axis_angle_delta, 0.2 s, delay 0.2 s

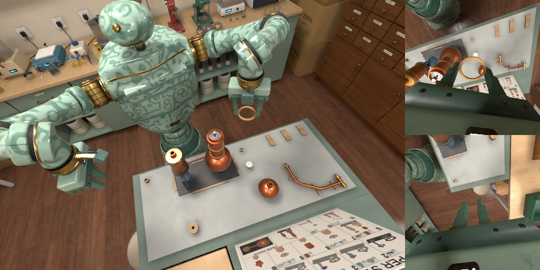R 457 -286 346, 0 0 -100, 98 -21 0, 22. L 472 201 335, 2 0 -100, 66 75 1, 59. Base. Camera 779 -60 804, -54 16 -83, 47 88 -13

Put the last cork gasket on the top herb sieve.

right position: 0.0 0.1 0.0; rotation: -0.99 0.11 -0.01 0.2
left position: -1.0 -9.3 0.0; rotation: 0.01 -0.61 0.79 0.7; gripper: 5.7
base: 0.0 0.0 0.0
